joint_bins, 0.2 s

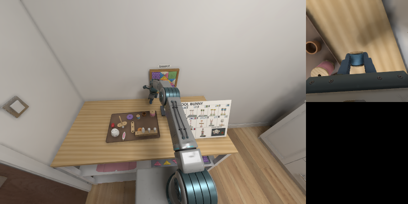R joints -4 72 8 47 0 58 -62, 764 111 827, 4 13 -99, 93 -37 -1, 29. Torso joints 547. Base. Camera 6 145 1562, 71 -5 -70, -7 -100 0

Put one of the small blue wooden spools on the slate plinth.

119 129 115 118 114 149 131 43 128 128 128 128
